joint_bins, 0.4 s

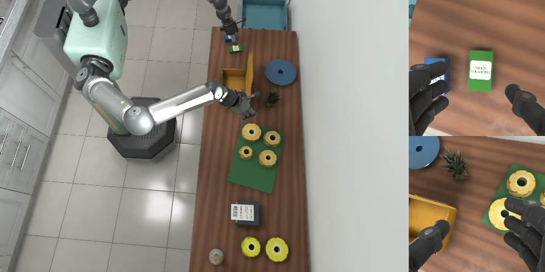R joints 117 43 -116 83 -50 13 -150, 736 -238 266, 49 29 -82, 33 -93 -14, 62, tips 0 -40 145, 23 39 146, 0 39 146, -23 39 146. L joints 111 32 -126 86 -63 -2 -116, 678 282 119, 32 17 -93, 20 -97 -10, 65, tips 0 42 145, 23 -40 146, 0 -40 146, -23 -40 146. Torso joints 691. Base. Camera 574 -806 1333, -3 36 -93, 100 5 -1

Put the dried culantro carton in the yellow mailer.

128 128 128 128 128 128 128 126 128 128 128 128 128 128 128 128 128 128 128 128 128 128 128 128 128 128 128 133 128 128 128 128 128 128 128 128 128 128 128 128 122 128 128 128
